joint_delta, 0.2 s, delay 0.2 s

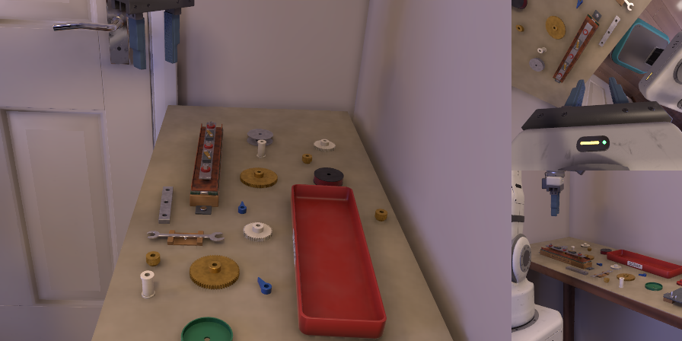R joints -18 3 112 1 65 79, 450 128 204, -1 1 -100, -88 -47 0, 45. Torso joints 435. Base. Camera 367 -687 444, 26 85 -47, 96 -27 5

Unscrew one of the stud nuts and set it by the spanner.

R586570479492446889470
